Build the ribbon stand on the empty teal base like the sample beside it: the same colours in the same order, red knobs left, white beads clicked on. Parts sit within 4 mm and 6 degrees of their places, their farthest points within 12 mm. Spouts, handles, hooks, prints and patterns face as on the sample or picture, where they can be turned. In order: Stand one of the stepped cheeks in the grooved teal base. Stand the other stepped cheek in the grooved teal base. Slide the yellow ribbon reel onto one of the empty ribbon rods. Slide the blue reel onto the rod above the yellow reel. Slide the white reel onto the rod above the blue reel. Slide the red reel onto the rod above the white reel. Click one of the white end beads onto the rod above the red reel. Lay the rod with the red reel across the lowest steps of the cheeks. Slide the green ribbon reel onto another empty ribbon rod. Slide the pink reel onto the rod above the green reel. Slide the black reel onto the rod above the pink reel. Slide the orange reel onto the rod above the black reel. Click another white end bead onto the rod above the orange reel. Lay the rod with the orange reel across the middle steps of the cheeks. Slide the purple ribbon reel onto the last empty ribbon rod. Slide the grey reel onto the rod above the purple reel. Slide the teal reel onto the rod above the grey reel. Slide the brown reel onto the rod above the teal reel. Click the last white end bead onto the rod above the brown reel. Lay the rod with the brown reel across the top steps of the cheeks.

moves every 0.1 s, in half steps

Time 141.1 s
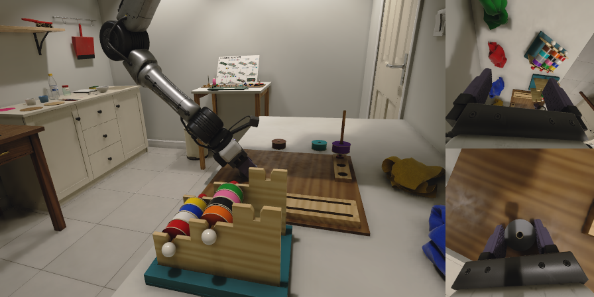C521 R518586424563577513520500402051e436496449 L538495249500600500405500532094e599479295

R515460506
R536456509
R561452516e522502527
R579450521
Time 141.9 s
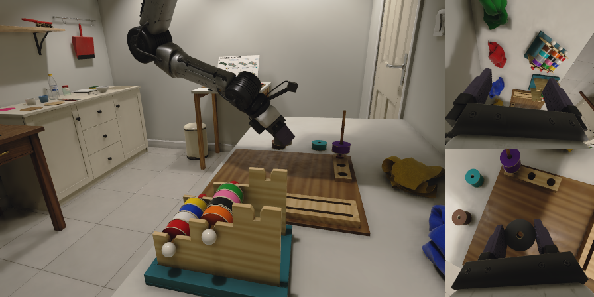C521 R546565432563577513520500402051e450497463 L538495249500600500405500532094e599479295

R587450523
R586452522e570510534
R587452523e574508531
R588452521e578504531
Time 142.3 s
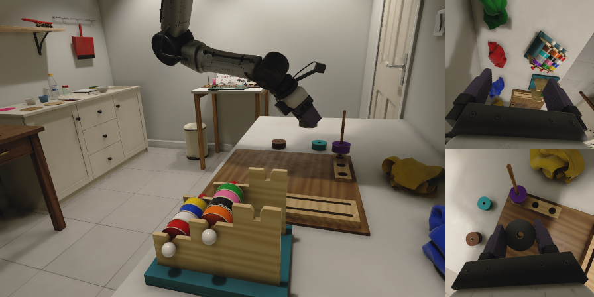C521 R562555436563577513520500402051e465500471 L538495249500600500405500532094e599478295

R586452522e578500531
R578456520
R557466516
R537478510
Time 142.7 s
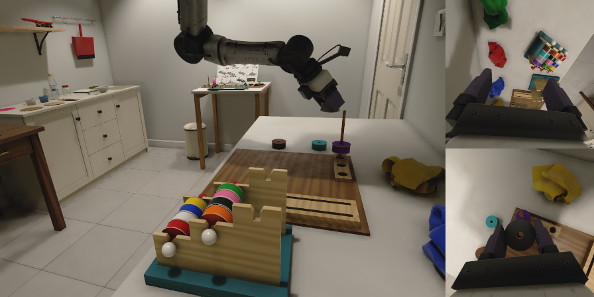C521 R579546440563577513520500402051e481499477 L538495249500600500405500532094e599478295

R518490505
hold
hold
hold
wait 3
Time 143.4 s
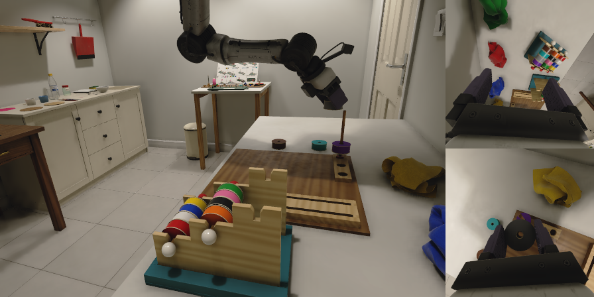C521 R581545441563577513520500402051e483499478 L538495249500600500405500532094e599478295

R514500503
R529502504
R542504506
R542506506
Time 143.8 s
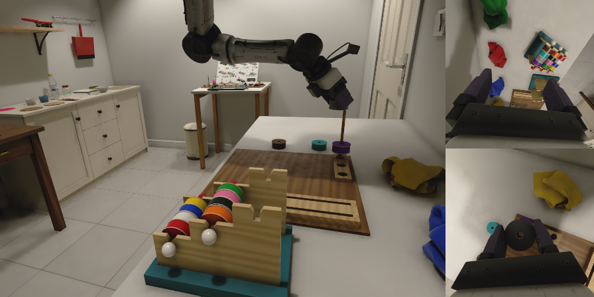C521 R586546441563577513520500402051e488499478 L538495249500600500405500532094e599478295

R529512504
R511518501
R500530500e494514486
R498542499
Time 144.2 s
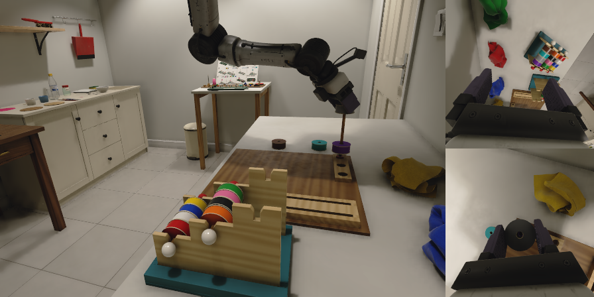C521 R590550442563577513520500402051e491500477 L538495249500600500405500532094e599478295

R500562500
R500576500
R498578499
R498570499e500524470
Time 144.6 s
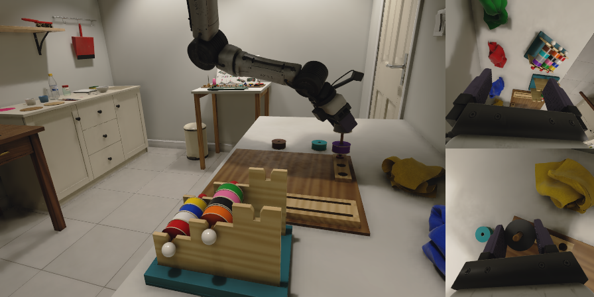C521 R590565442563577513520500402051e492505472 L538495249500600500405500532094e599478295

R500550500
R500532500500500500513
R500514500
hold
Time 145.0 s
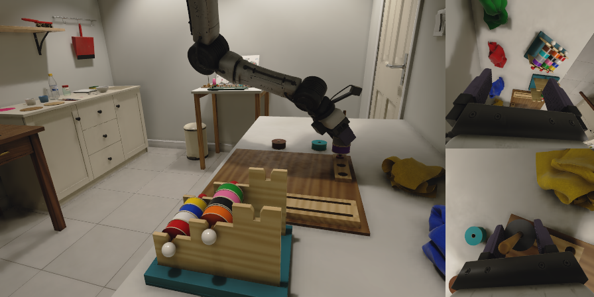C521 R590573442563577513520500402051e492507468 L538495249500600500405500532094e599479295

hold
hold
R499500502
hold
hold
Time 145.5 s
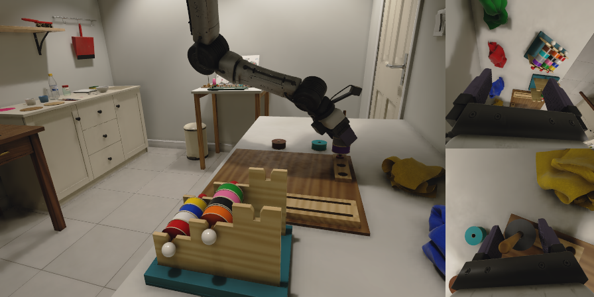C521 R590573442563577513520500402064e492507468 L538495249500600500405500532094e599479295

hold
R490488497
R479476496
R463462501500498500500
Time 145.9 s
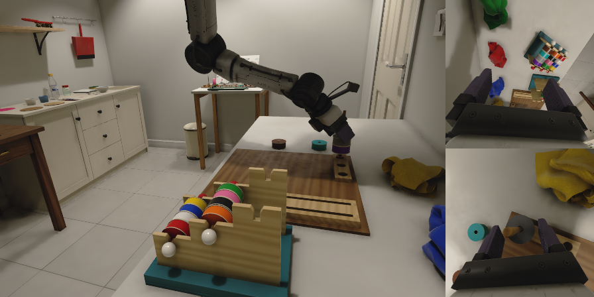C521 R587569442563577513520500402064e490507469 L538495249500600500405500532094e599479295

R451456508500496500500
R440466534500492500500e433476517
R436482559498490499500e426470516
R449502577498486499500
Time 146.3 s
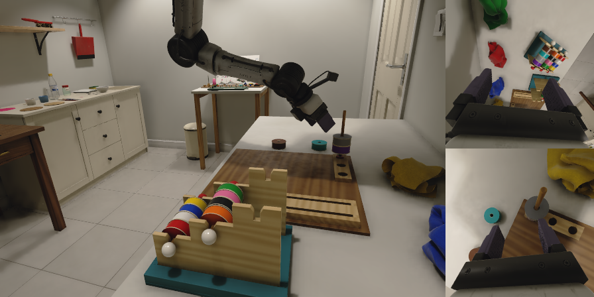C521 R574563450562577516527499404064e476501473 L538495249500600500405500532094e599478295

R470518584500484500500
R505536581500482500500
R531548579500482500500
R551552567500484500500e556522493
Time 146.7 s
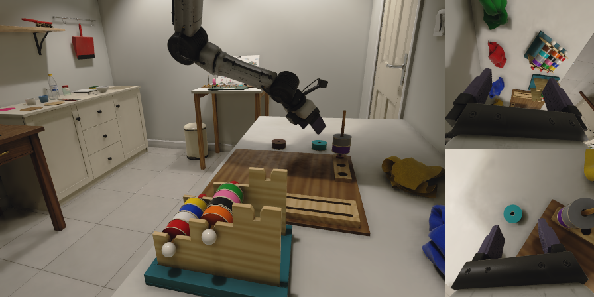C521 R576571468559577524539499408064e476500475 L538495249500600500405500532094e599478295

R556548556500486500500e560524488
R545538539500490500500
R530524525502494501500
R512512511
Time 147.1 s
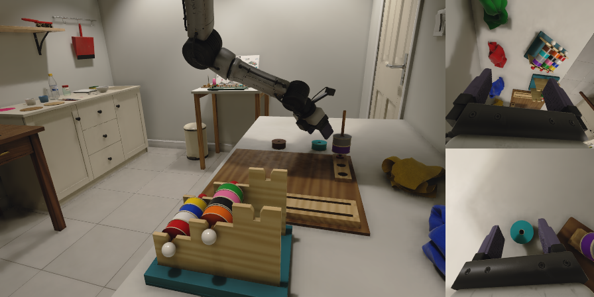C521 R585578475558577528544500410064e487503473 L538495249500600500405500532094e599479295

R504504502500498500500
hold
hold
hold
hold
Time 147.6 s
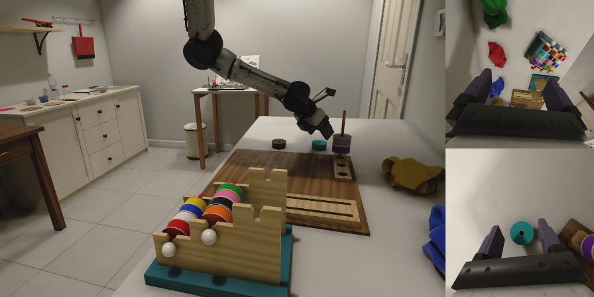C521 R585579476557577529545499411064e488504473 L538495249500600500405500532094e599479295

R498510499
R498522499
R500534500
R500542500502502501492
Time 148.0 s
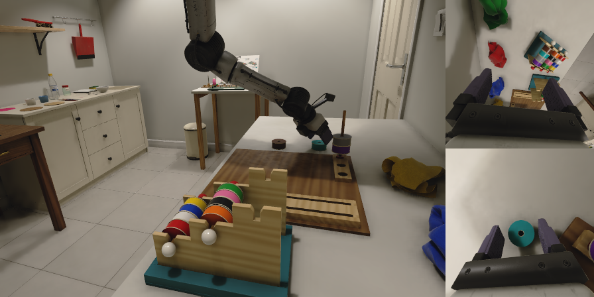C521 R585584476557577529545500411064e489505471 L538495249500600500405500532094e599479295

R500538500
R498526499500500500500
R500512500
hold
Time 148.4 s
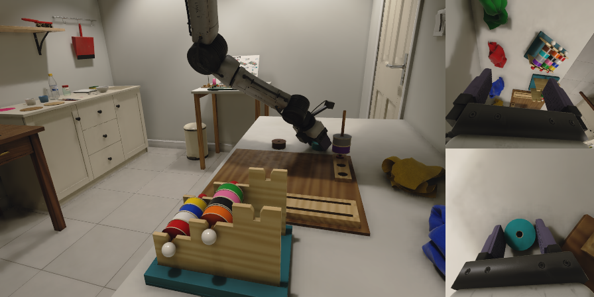C521 R585589476557577529545500411056e491507469 L538495249500600500405500532094e599479295

hold
R500500500500500500492
hold
hold
hold
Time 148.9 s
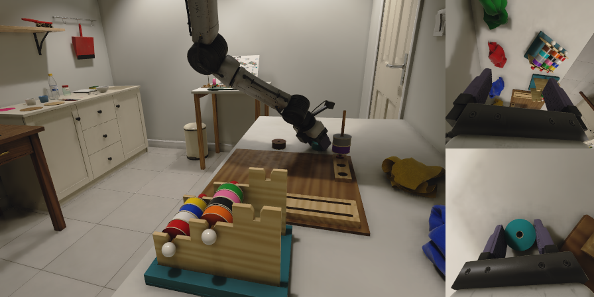C521 R585589475557577529545500411051e491507468 L538495249500600500405500532094e599479295

R500484500500500500496
R499462497e485490512
R499436488e474482520
R497416476e472478524
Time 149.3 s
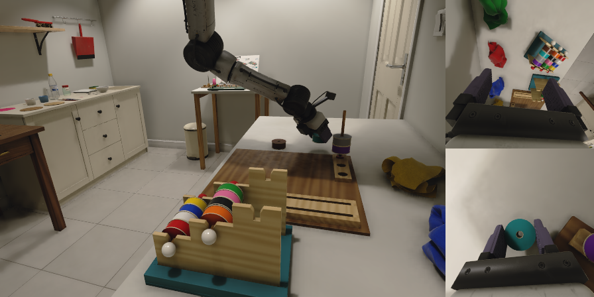C521 R585579474557577529545500411051e488505471 L538495249500600500405500532094e599479295

R498404465e471476526
R497400458e477478522
R497400453e484482519
R496402451e489486512
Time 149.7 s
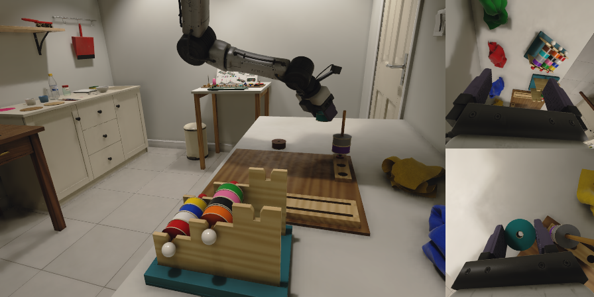C521 R584558465557577529545500411051e483500476 L538495249500600500405500532094e599479295

R495412439
R494426425
R493454409
R493480404e516538461
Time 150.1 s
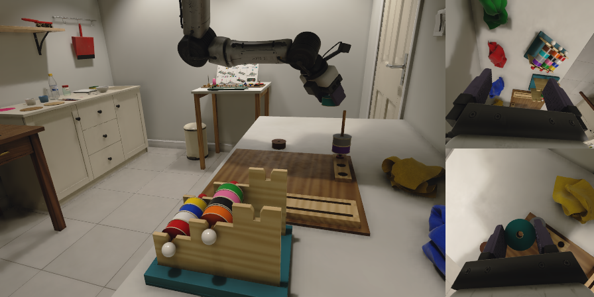C521 R582545450557577529545500411051e484501475 L538495250500600500405500532094e599478295

R496498421e512536459
R497506449
R498506478
hold
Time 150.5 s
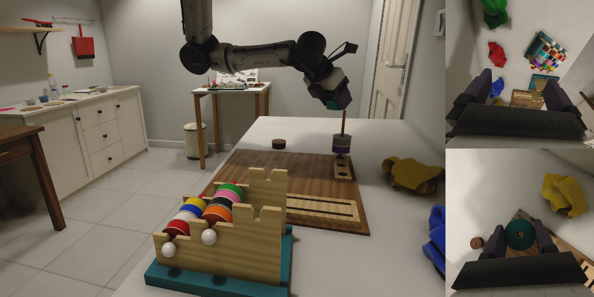C521 R581545438557577529545500411051e486507468 L538495249500600500405500532094e599478295

R500502500
hold
hold
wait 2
R514500507
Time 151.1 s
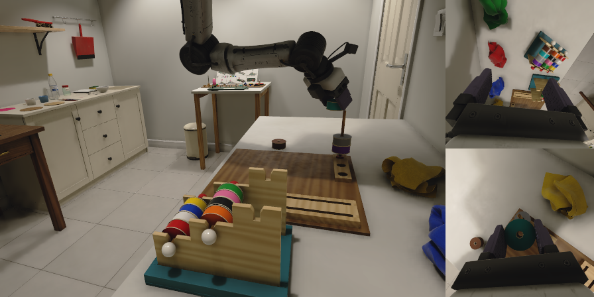C521 R582545438557577529545500411051e486507468 L538495249500600500405500532094e599479295

R528502515
R540504518
R538508518
R523514512
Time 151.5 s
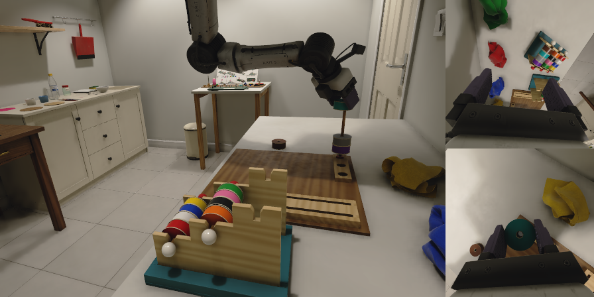C521 R589546442557577529545500411051e492506470 L538495249500600500405500532094e599479295

R509522505
R500538500
R500554500
R500568500e494518477
